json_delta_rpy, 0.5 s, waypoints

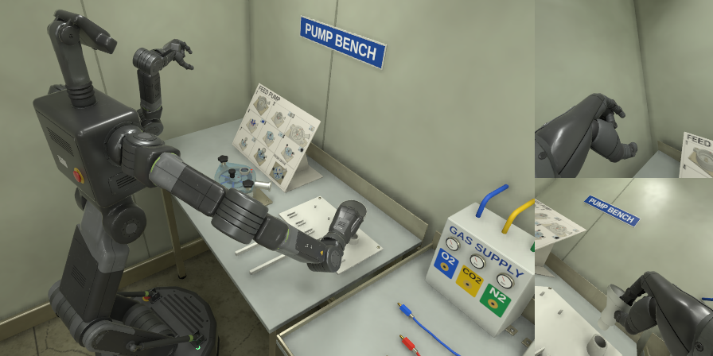R 432 -599 121, 78 15 -61, 60 11 79, 0, tips 16 31 123, 22 45 124, 6 45 124, -10 43 56, -22 42 51. L 468 158 429, 77 0 -64, -49 -64 -59, 34, tips 15 -13 124, 15 -81 126, 6 -43 74, -10 -41 66, -21 -39 60. Base. Camera -375 -1004 910, 60 55 -59, 68 -74 0

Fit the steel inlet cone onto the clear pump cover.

{"right": {"position": {"x": -9.4, "y": 86.8, "z": 33.5}, "rotation": {"roll": 0.4, "pitch": -0.2, "yaw": 4.7}, "thumb": {"thumb_x": 2.7, "thumb_y": 26.0, "thumb_z": -10.1}, "index": {"index_x": -3.3, "index_y": -11.6, "index_z": -5.6}, "middle": {"middle_x": -2.0, "middle_y": -12.0, "middle_z": -8.0}, "ring": {"ring_x": -0.3, "ring_y": 0.4, "ring_z": -0.3}, "little": {"little_x": 0.4, "little_y": 0.0, "little_z": 0.0}}, "left": {"position": {"x": -0.4, "y": 0.4, "z": 0.1}, "thumb": {"thumb_x": 0.2, "thumb_y": -0.1, "thumb_z": 0.0}, "middle": {"middle_x": -0.1, "middle_y": -0.1, "middle_z": -0.1}, "ring": {"ring_x": 0.0, "ring_y": 0.0, "ring_z": -0.5}, "little": {"little_x": 0.4, "little_y": -0.5, "little_z": -0.4}}}
